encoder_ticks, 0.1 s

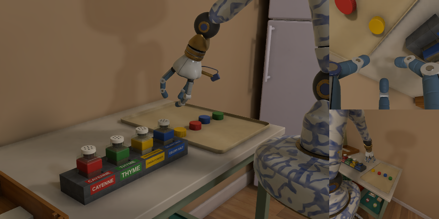R joints 11 11 26 122 -12 25 -74, 508 100 148, 40 9 -91, -14 99 3, 47, tips 0 -36 146, 25 14 145, -25 15 145. Torso joints 522. Base. Camera -204 930 444, 64 -71 -29, -74 -67 0
2171,2169,2339,3440,1912,2328,1201,47,0,-36,146,25,14,145,-25,15,145,522,0,0,2048

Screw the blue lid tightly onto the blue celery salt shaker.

2232,2201,2327,3420,1892,2352,1079,50,0,-35,147,30,17,146,-30,18,146,522,0,0,2048
